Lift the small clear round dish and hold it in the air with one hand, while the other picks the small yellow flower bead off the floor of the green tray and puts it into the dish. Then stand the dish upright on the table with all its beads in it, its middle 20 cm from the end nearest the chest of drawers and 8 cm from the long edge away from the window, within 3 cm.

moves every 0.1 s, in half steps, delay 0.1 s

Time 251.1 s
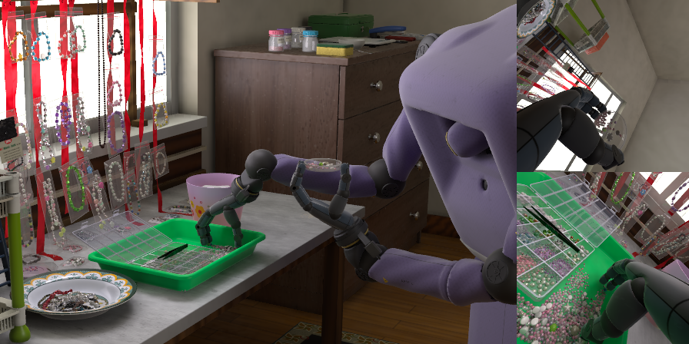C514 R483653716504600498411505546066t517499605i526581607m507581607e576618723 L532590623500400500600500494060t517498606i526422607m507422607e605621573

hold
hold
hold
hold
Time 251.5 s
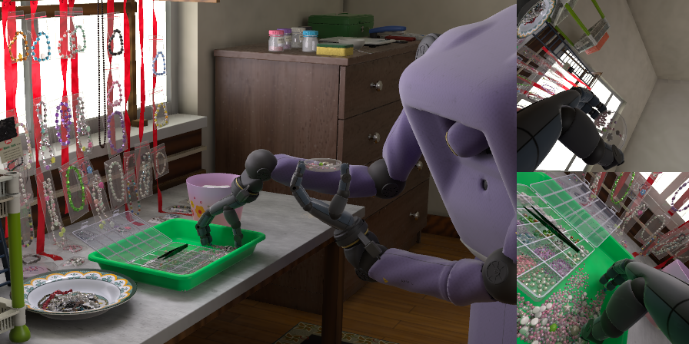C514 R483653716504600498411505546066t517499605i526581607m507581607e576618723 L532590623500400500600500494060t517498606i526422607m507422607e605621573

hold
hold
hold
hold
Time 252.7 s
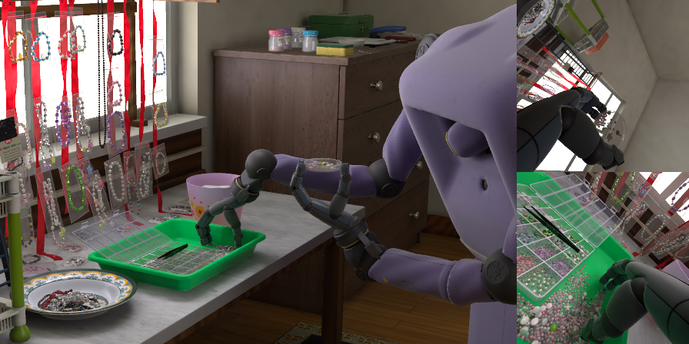C514 R483653716504600498411505546066t517499605i526581607m507581607e576618723 L532590623500400500600500494060t517498606i526422607m507422607e605621573

hold
hold
hold
hold
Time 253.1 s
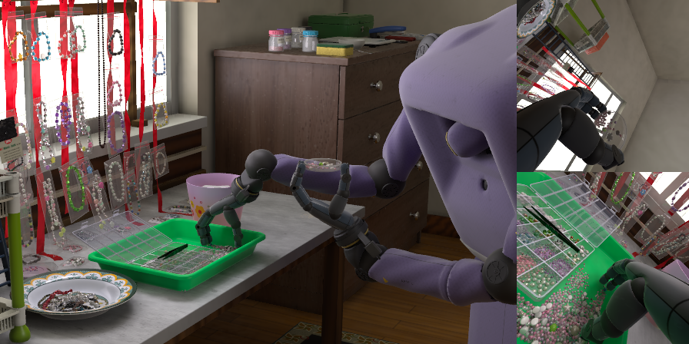C514 R483653716504600498411505546066t517499605i526581607m507581607e576618723 L532590623500400500600500494060t517498606i526422607m507422607e605621573

hold
hold
hold
R499502498
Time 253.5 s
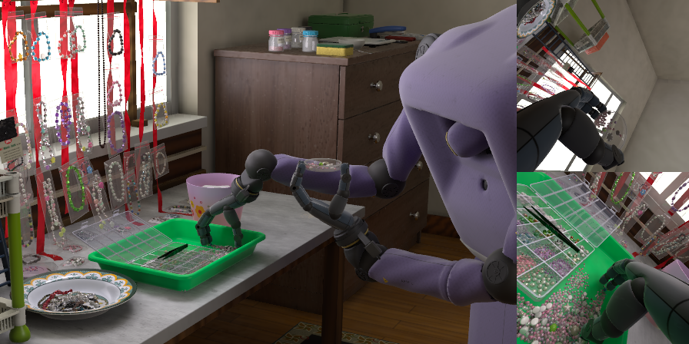C514 R483653716504600498411505546066t517499605i526581607m507581607e576618723 L532590623500400500600500494060t517498606i526422607m507422607e605621573

R496502498
R493502498
R493502498
R494500499
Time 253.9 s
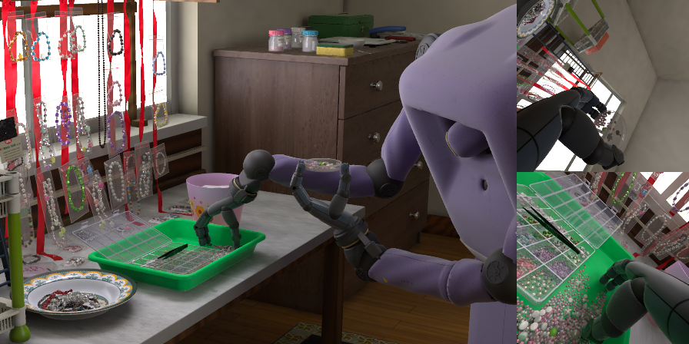C514 R482654716505600498411505546066t517499605i526581607m507581607e575618723 L532590623500400500600500494060t517498606i526422607m507422607e605621573

R493498498
R493500498
R493500498m500501500
R493498498m500501500
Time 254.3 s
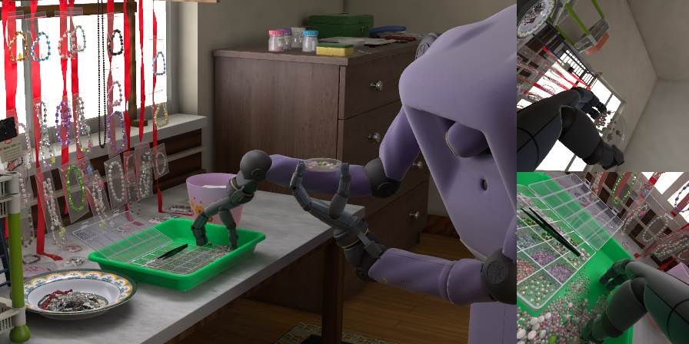C514 R480654716505600497411506546066t517499605i526581607m507581607e574618722 L532590623500400500600500494060t517498606i526422607m507422607e605621573

R493500498m500501500
R496500498m500499500
R495500496m500499500
R493500498
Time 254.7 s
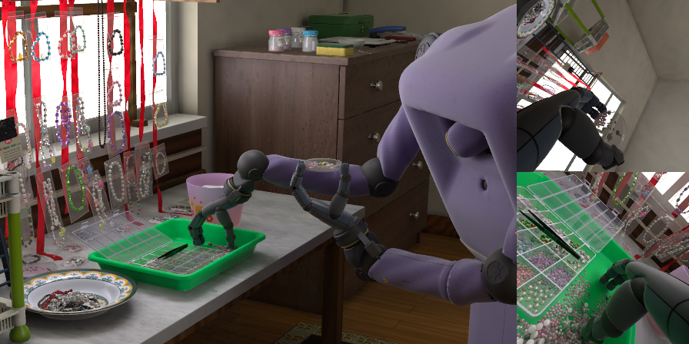C514 R479654716505600497411505546066t517499605i526581606m507581606e572618722 L532590623500400500600500494060t517498606i526422607m507422607e605621573

R493500498
R496500498
R497500500
R497500500
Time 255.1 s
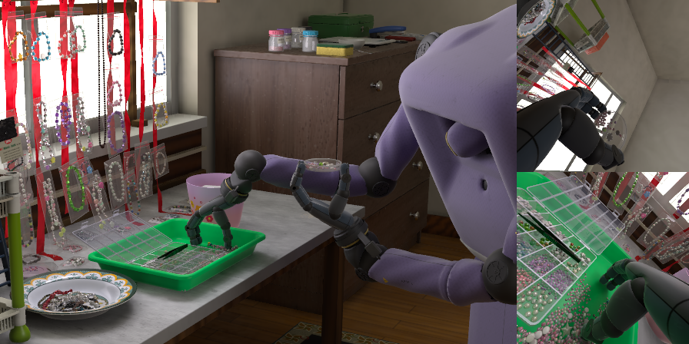C514 R477654715505600497411505546066t517499605i526581606m507581606e571617721 L532590623500400500600500494060t517498606i526422607m507422607e605621573

hold
hold
hold
hold
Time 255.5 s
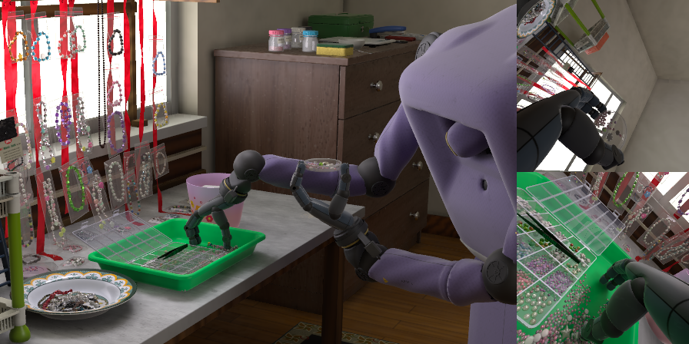C514 R477654715505600497411505546066t517499605i526581606m507581606e570617721 L532590623500400500600500494060t517498606i526422607m507422607e605621573

hold
hold
hold
hold
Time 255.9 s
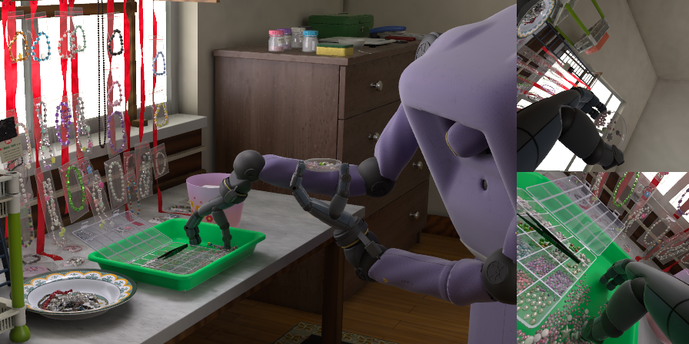C514 R477654715505600497411505546066t517499605i526581606m507581606e570617721 L532590623500400500600500494060t517498606i526422607m507422607e605621573

hold
hold
hold
hold
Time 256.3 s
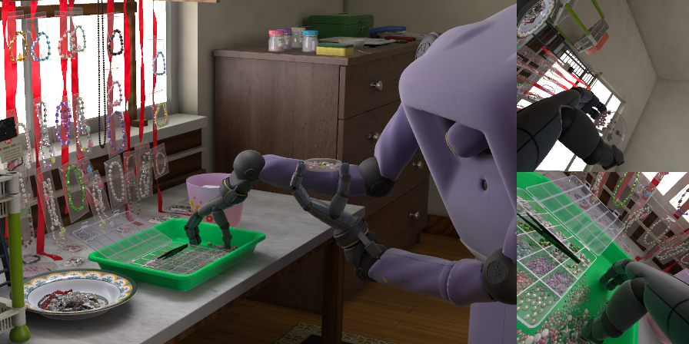C514 R477654715505600497411505546066t517499605i526581606m507581606e570617721 L532590623500400500600500494060t517498606i526422607m507422607e605621573

hold
hold
hold
hold
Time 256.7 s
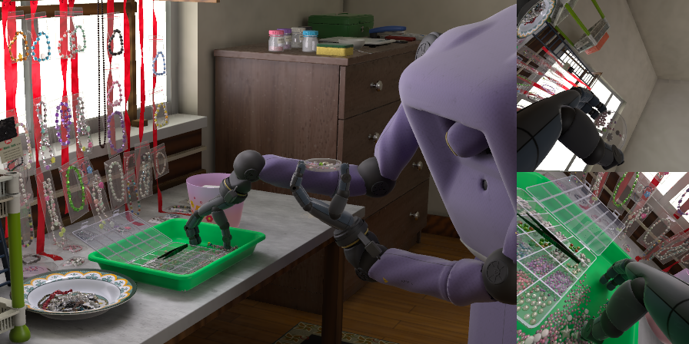C514 R477654715505600497411505546066t517499605i526581606m507581606e570617721 L532590623500400500600500494060t517498606i526422607m507422607e605621573

hold
hold
hold
hold
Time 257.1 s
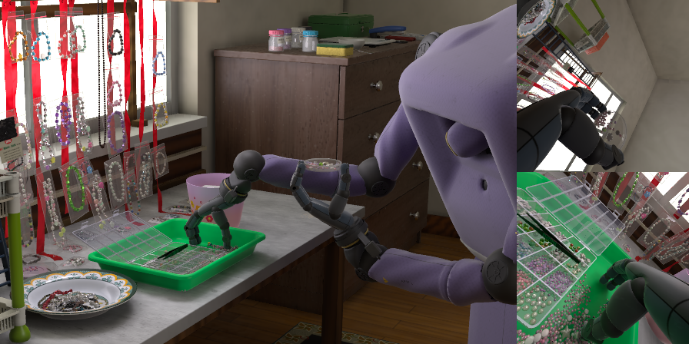C514 R477654715505600497411505546066t517499605i526581606m507581606e570617721 L532590623500400500600500494060t517498606i526422607m507422607e605621573

hold
hold
hold
hold
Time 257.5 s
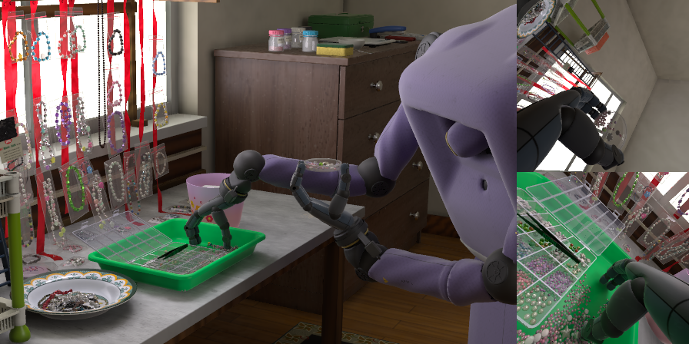C514 R477654715505600497411505546066t517499605i526581606m507581606e570617721 L532590623500400500600500494060t517498606i526422607m507422607e605621573

hold
hold
hold
hold
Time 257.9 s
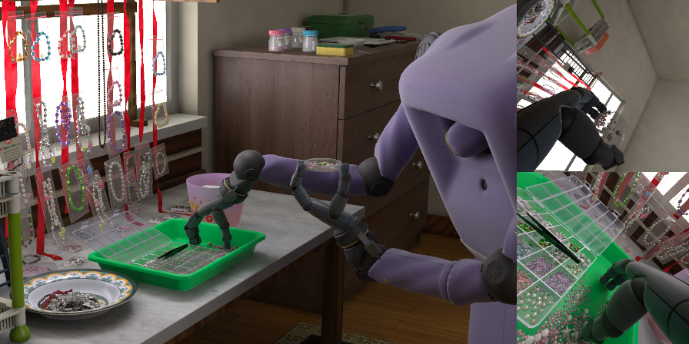C514 R477654715505600497411505546066t517499605i526581606m507581606e570617721 L532590623500400500600500494060t517498606i526422607m507422607e605621573

hold
hold
hold
hold
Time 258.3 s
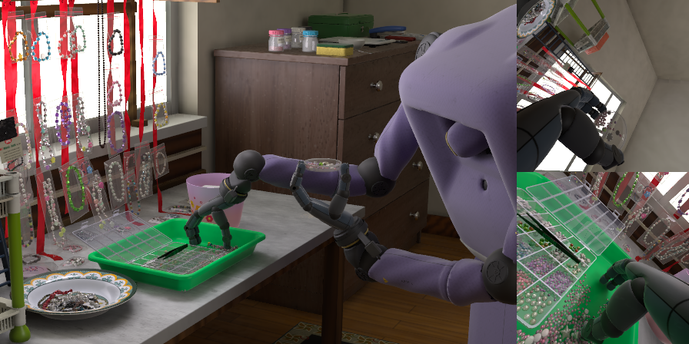C514 R477654715505600497411505546066t517499605i526581606m507581606e570617721 L532590623500400500600500494060t517498606i526422607m507422607e605621573

hold
hold
hold
hold
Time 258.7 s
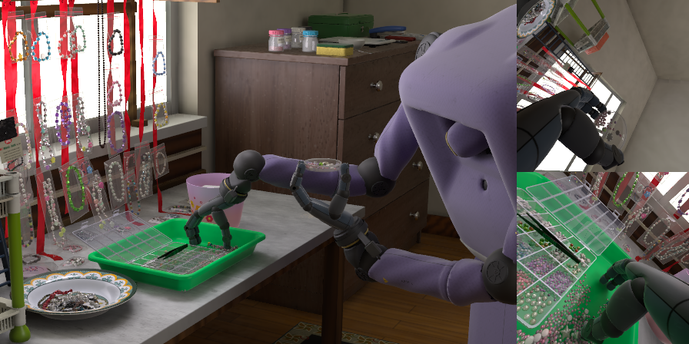C514 R477654715505600497411505546066t517499605i526581606m507581606e570617721 L532590623500400500600500494060t517498606i526422607m507422607e605621573

hold
hold
hold
R502496499
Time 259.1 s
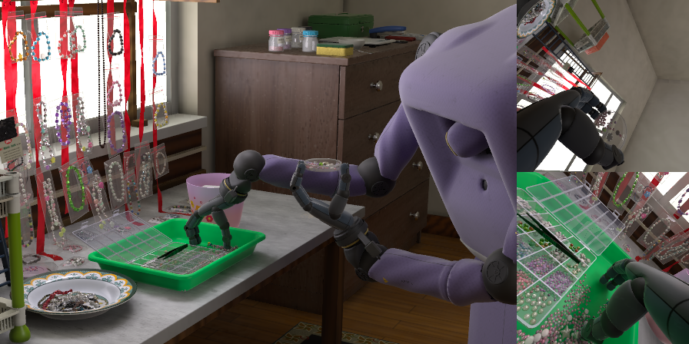C514 R477654715505600497411505546066t517499605i526581606m507581606e570617721 L532590623500400500600500494060t517498606i526422607m507422607e605621573

R502490499t500507500i500494500m500494500
R501484502t500513500i500488500m500488500
R500482503i500488500m500488500
R499482506501500502500t500512500i500488500m500488500
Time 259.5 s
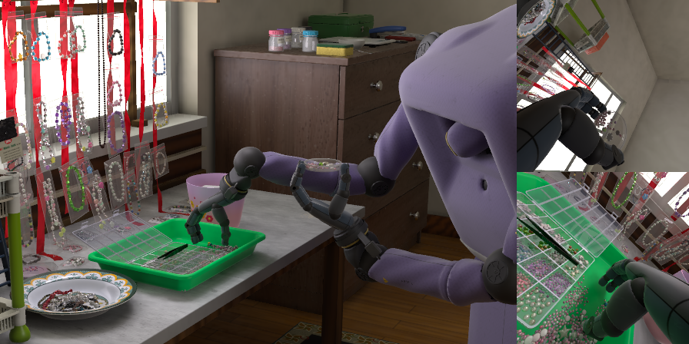C514 R477651715505600497411505546050t517507606i526573607m507573607e570617721 L532590623500400500600500494060t517498606i526422607m507422607e605621573

R498484511t500511500i500488500m500488500
R498486514502500503500t500510500i500488500m500488500
R498488514t500509500i500495500m500495500
R498490514t500502500i500496500m500496500
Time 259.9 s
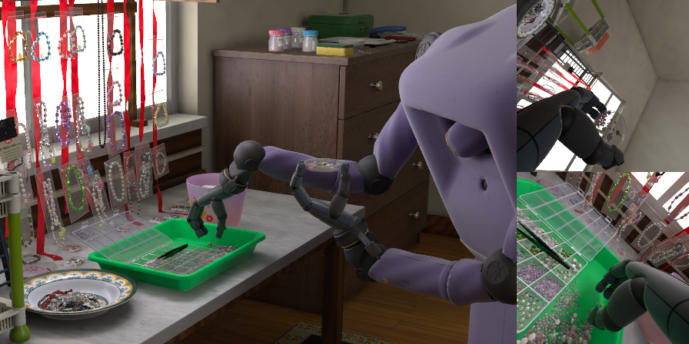C514 R476648718503600498411503546024t517519606i526559607m507559607e570616722 L532590623500400500600500494060t517498606i526422607m507422607e605621573

R497490515501500502500t500503500
R497488515502500503500t500501499i500497499
R499488516t501509498i500493498m500496499
R500490513502500503500t500502500i500498500m500499500e495492514
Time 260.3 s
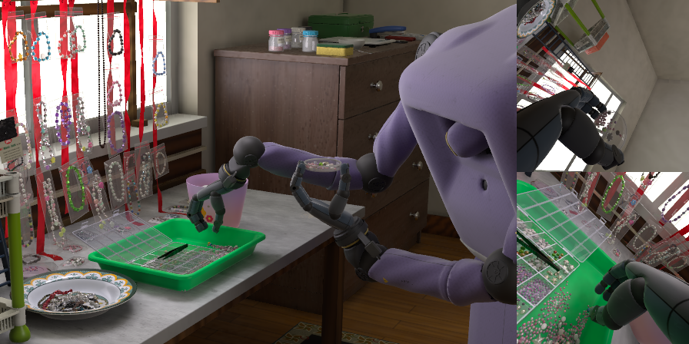C514 R475646721502600499411502546019t517522606i526557606m507557606e570615724 L532590623500400500600500494060t517498606i526422607m507422607e605621573

R498490511t500507498i500495498m500498499
R499492508t499497501i500503501m500503501
R499494508
Ri500503501m500503501
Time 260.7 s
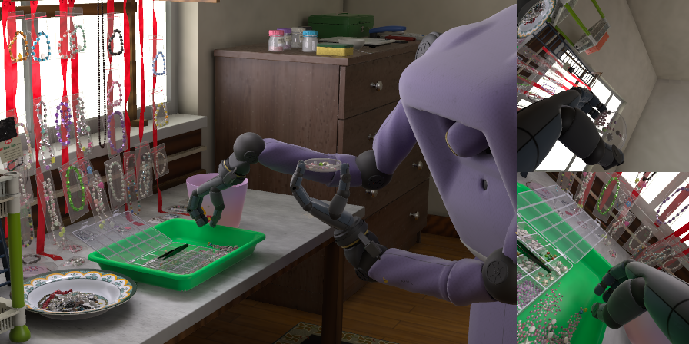C514 R475644723501600500411501546012t517527605i526555606m507555606e569614727 L532590623500400500600500494060t517498606i526422607m507422607e605621573

hold
hold
hold
hold
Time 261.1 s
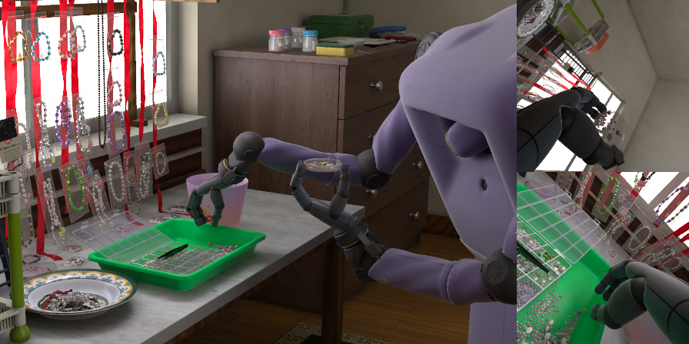C514 R475644724501600500411501546017t516524606i526557607m507557607e569614727 L532590623500400500600500494060t517498606i526422607m507422607e605621573

hold
hold
hold
hold
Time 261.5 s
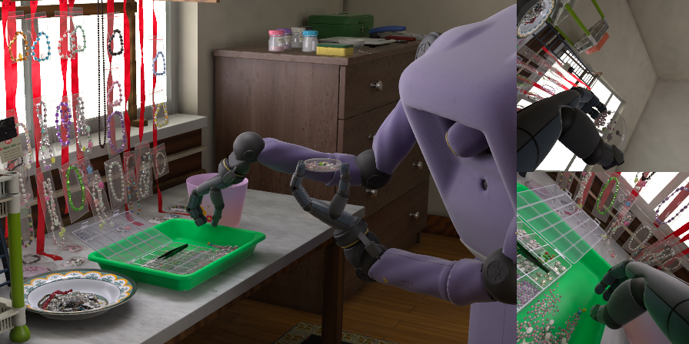C514 R475644724501600500411501546017t516524606i526557607m507557607e569614727 L532590623500400500600500494060t517498606i526422607m507422607e605621573

hold
hold
hold
hold
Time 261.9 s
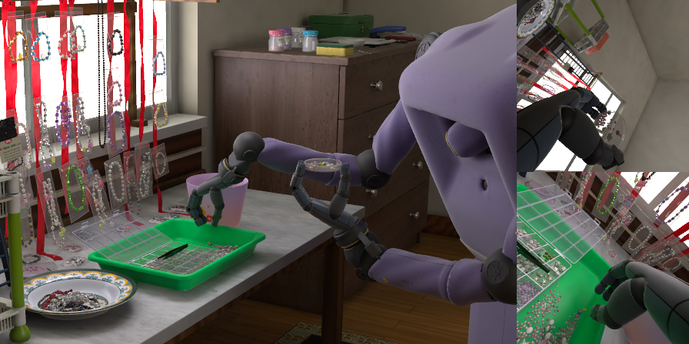C514 R475644724501600500411501546017t516524606i526557607m507557607e569614727 L532590623500400500600500494060t517498606i526422607m507422607e605621573

hold
hold
hold
hold
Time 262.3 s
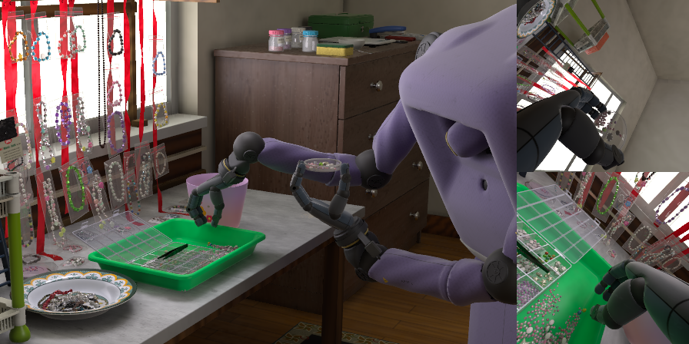C514 R475644724501600500411501546017t516524606i526557607m507557607e569614727 L532590623500400500600500494060t517498606i526422607m507422607e605621573

hold
hold
hold
hold
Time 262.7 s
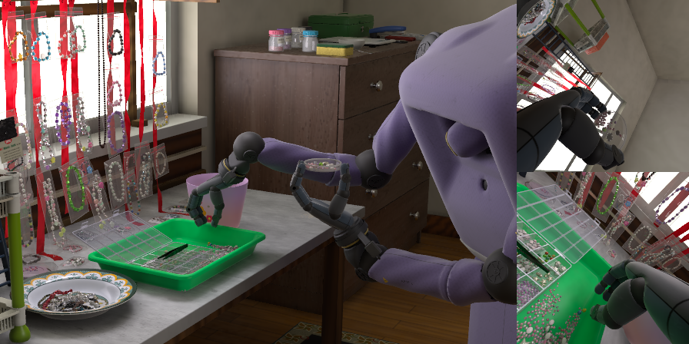C514 R475644724501600500411501546017t516524606i526557607m507557607e569614727 L532590623500400500600500494060t517498606i526422607m507422607e605621573

hold
hold
hold
hold
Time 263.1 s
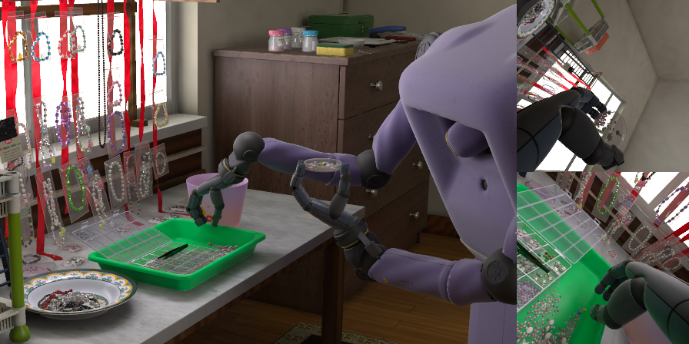C514 R475644724501600500411501546017t516524606i526557607m507557607e569614727 L532590623500400500600500494060t517498606i526422607m507422607e605621573

hold
hold
hold
hold
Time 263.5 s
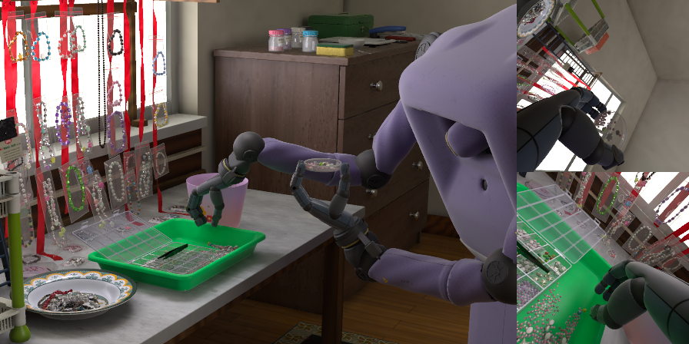C514 R475644724501600500411501546017t516524606i526557607m507557607e569614727 L532590623500400500600500494060t517498606i526422607m507422607e605621573

hold
hold
hold
hold
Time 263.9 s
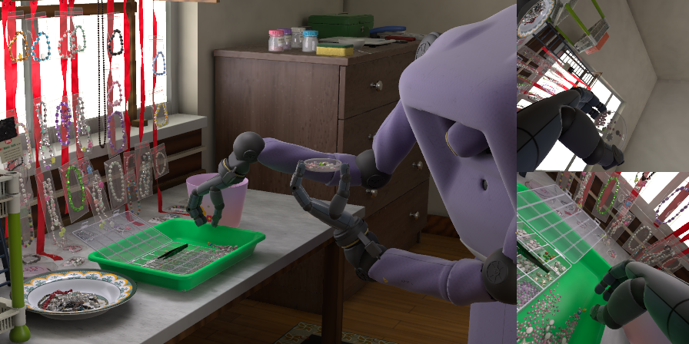C514 R475644724501600500411501546017t516524606i526557607m507557607e569614727 L532590623500400500600500494060t517498606i526422607m507422607e605621573

hold
hold
hold
hold
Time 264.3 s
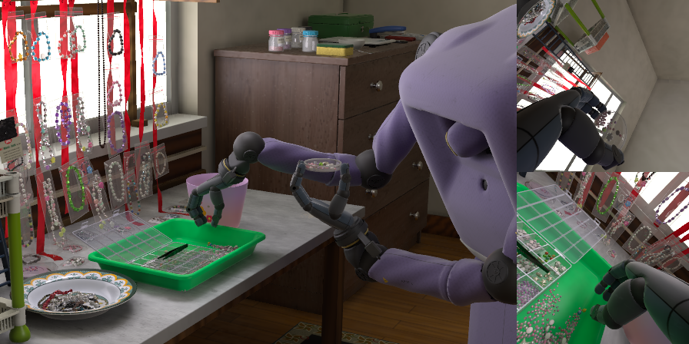C514 R475644724501600500411501546017t516524606i526557607m507557607e569614727 L532590623500400500600500494060t517498606i526422607m507422607e605621573

hold
hold
hold
hold
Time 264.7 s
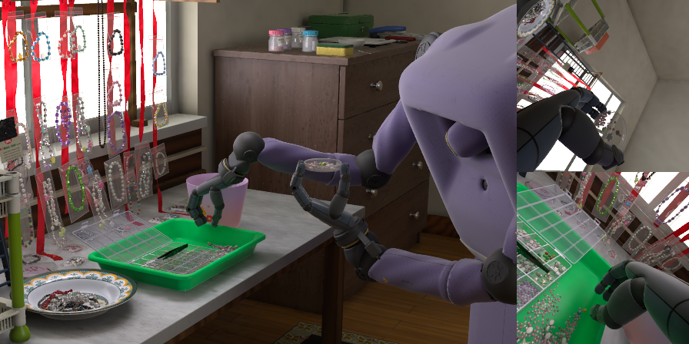C514 R475644724501600500411501546017t516524606i526557607m507557607e569614727 L532590623500400500600500494060t517498606i526422607m507422607e605621573

hold
hold
hold
hold
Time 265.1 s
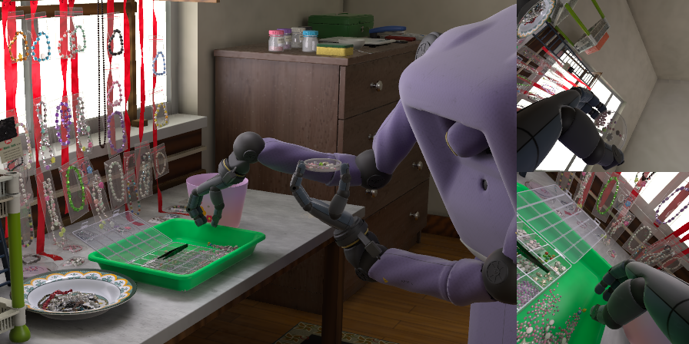C514 R475644724501600500411501546017t516524606i526557607m507557607e569614727 L532590623500400500600500494060t517498606i526422607m507422607e605621573

hold
hold
hold
hold
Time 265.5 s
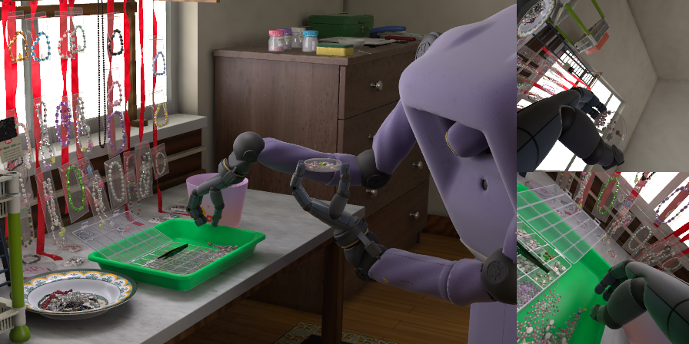C514 R475644724501600500411501546017t516524606i526557607m507557607e569614727 L532590623500400500600500494060t517498606i526422607m507422607e605621573

hold
hold
hold
hold
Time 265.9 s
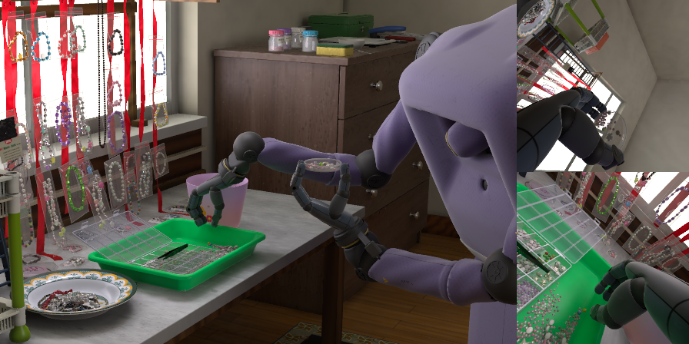C514 R475644724501600500411501546017t516524606i526557607m507557607e569614727 L532590623500400500600500494060t517498606i526422607m507422607e605621573

hold
hold
hold
hold
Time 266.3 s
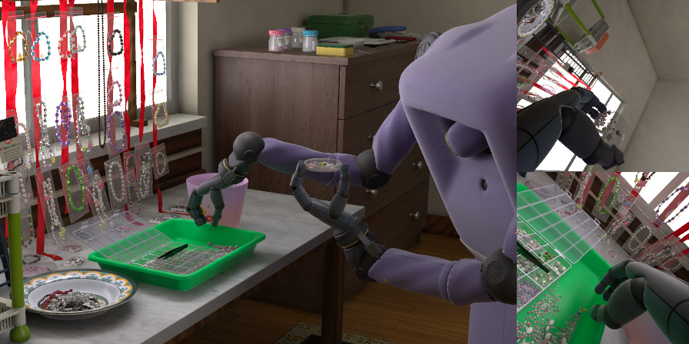C514 R475644724501600500411501546017t516524606i526557607m507557607e569614727 L532590623500400500600500494060t517498606i526422607m507422607e605621573

hold
hold
hold
hold
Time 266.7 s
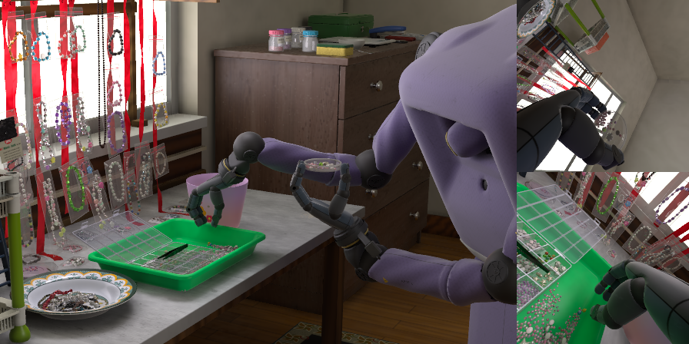C514 R475644724501600500411501546017t516524606i526557607m507557607e569614727 L532590623500400500600500494060t517498606i526422607m507422607e605621573

hold
hold
hold
hold
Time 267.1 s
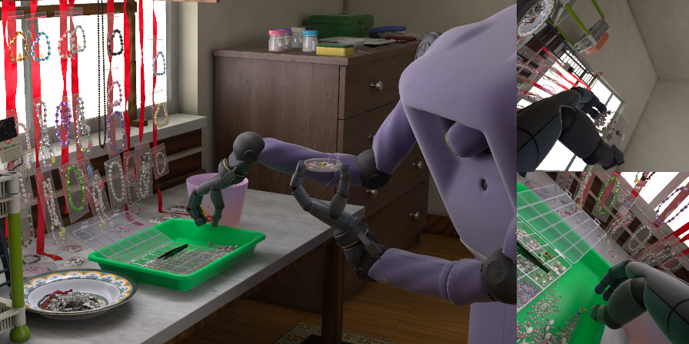C514 R475644724501600500411501546017t516524606i526557607m507557607e569614727 L532590623500400500600500494060t517498606i526422607m507422607e605621573

hold
hold
hold
hold
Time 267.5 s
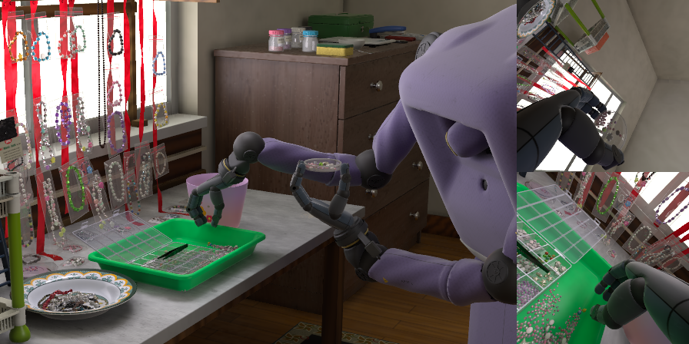C514 R475644724501600500411501546017t516524606i526557607m507557607e569614727 L532590623500400500600500494060t517498606i526422607m507422607e605621573

hold
hold
hold
hold
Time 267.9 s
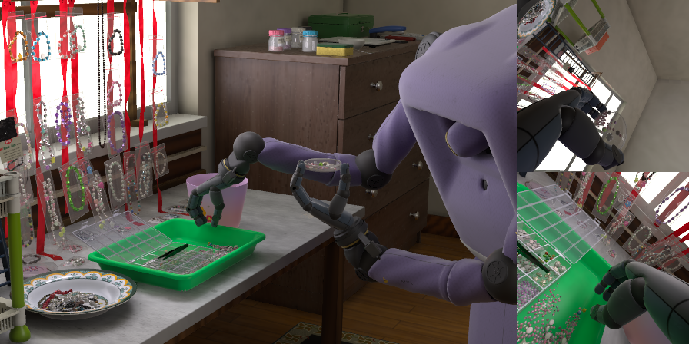C514 R475644724501600500411501546017t516524606i526557607m507557607e569614727 L532590623500400500600500494060t517498606i526422607m507422607e605621573

R502502496501510502500
R500504493501520502500
R499508488498528501500
R497510487498536501500
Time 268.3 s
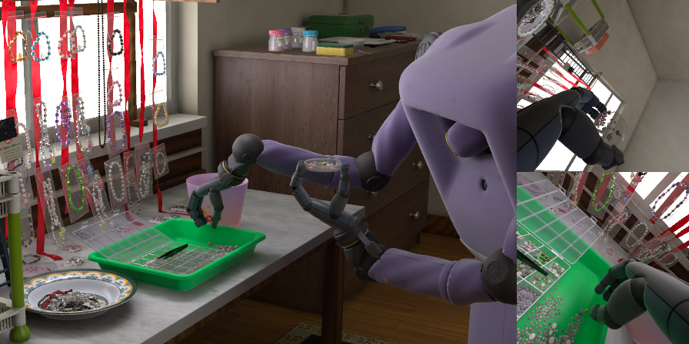C514 R474644723500600500416500554017t516524606i526557607m507557607e569615725 L532590623500400500600500494060t517498606i526422607m507422607e605621573

R499510486500538500500
R498510484503538500500
R498512484501538502500
R497512487500536500500
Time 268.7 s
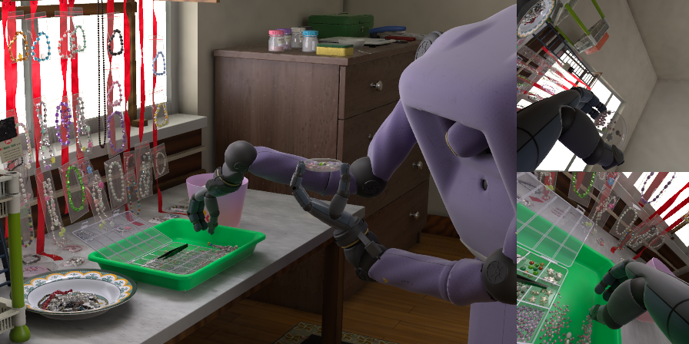C514 R474647720500600500435499576017t516524606i526557607m507557607e565616716 L532590623500400500600500494060t517498606i526422607m507422607e605621573

R501516494500524500500
R503522500500510500500
R505522504
R504516505
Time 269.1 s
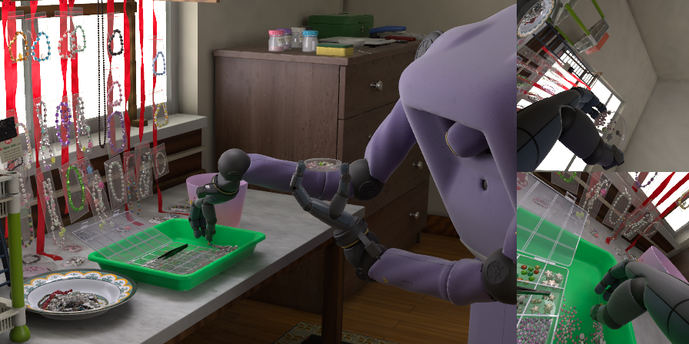C514 R474651719500600500447500585017t516524606i526557607m507557607e563616710 L532590623500400500600500494060t517498606i526422607m507422607e605621573

hold
hold
R502500499
hold
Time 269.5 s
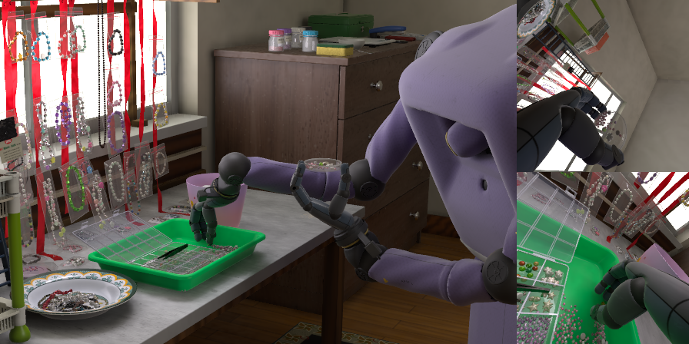C514 R474652719500600500446500584017t516524606i526557607m507557607e563616710 L532590623500400500600500494060t517498606i526422607m507422607e605621573

hold
hold
hold
hold
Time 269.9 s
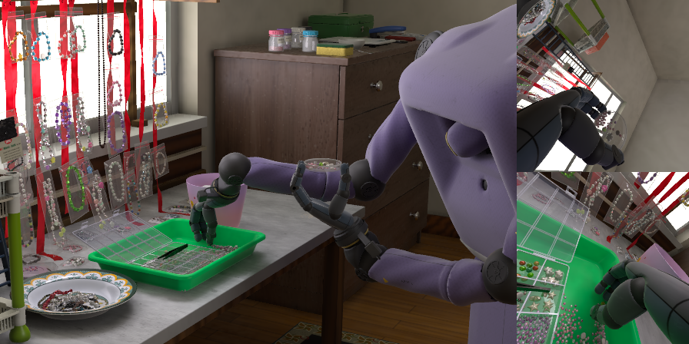C514 R474652719500600500446500584017t516524606i526557607m507557607e563616710 L532590623500400500600500494060t517498606i526422607m507422607e605621573

hold
hold
hold
hold
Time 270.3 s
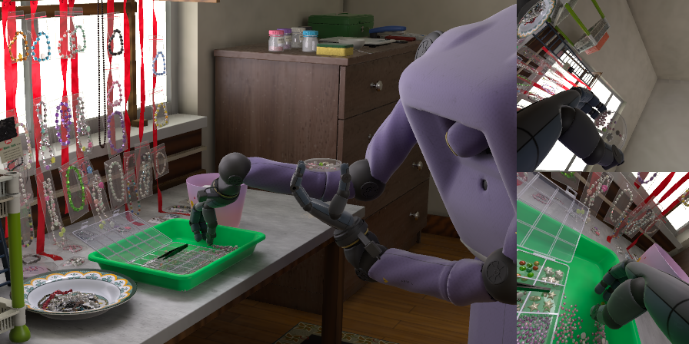C514 R474652719500600500446500584017t516524606i526557607m507557607e563616710 L532590623500400500600500494060t517498606i526422607m507422607e605621573

R501504502
R501508502
R503506500500502500500
hold
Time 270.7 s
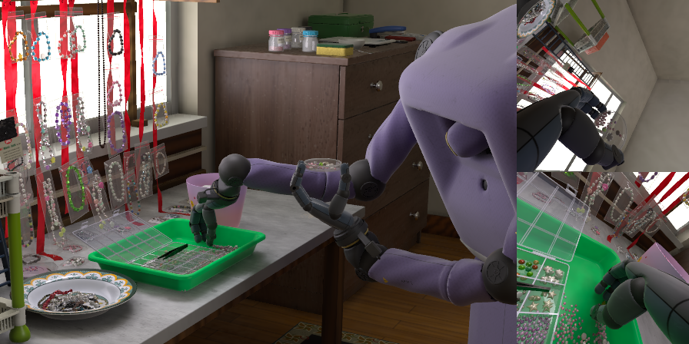C514 R474653720500600500446500584017t516524606i526557607m507557607e563616710 L532590623500400500600500494060t517498606i526422607m507422607e605621573

R503502498
R508500497
R508500494500504500500
R504500492500510500500
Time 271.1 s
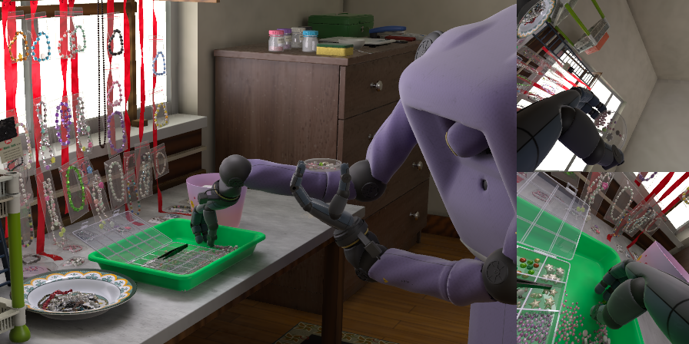C514 R475653719500600500447500585017t516524606i526557607m507557607e564617710 L532590623500400500600500494060t517498606i526422607m507422607e605621573

R503500490500514500500
R503500490500514500500
R501500492500512500500
R501500492500512500500
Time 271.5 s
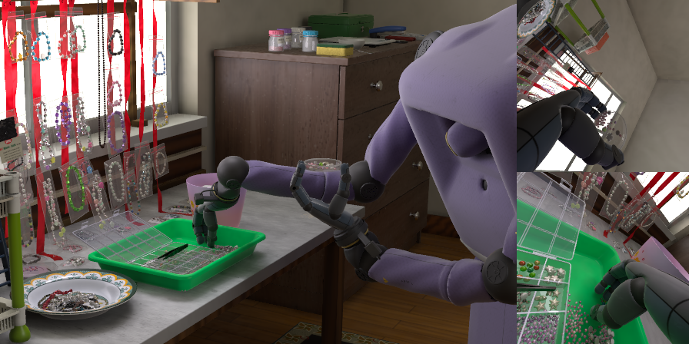C514 R475653717500600500455500590017t516524606i526557607m507557607e562617707 L532590623500400500600500494060t517498606i526422607m507422607e605621573

R500500490500512500500
R502500489500512500500
R503500490500514500500
R501498492500514500500
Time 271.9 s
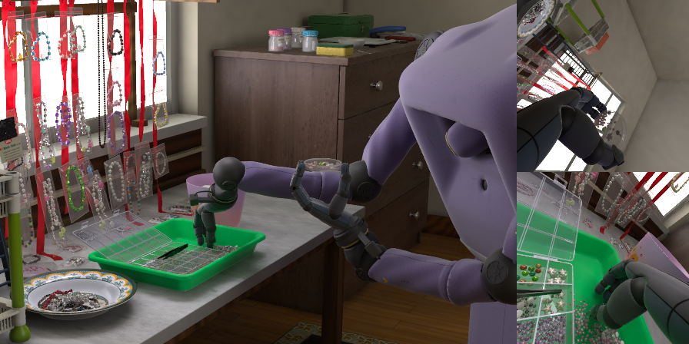C514 R475653715500600500463500593017t516524606i526557607m507557607e560616704 L532590623500400500600500494060t517498606i526422607m507422607e605621573

R500498490500512500500
R500500490500512500500
R500500493500512500500
R500500493501514502500
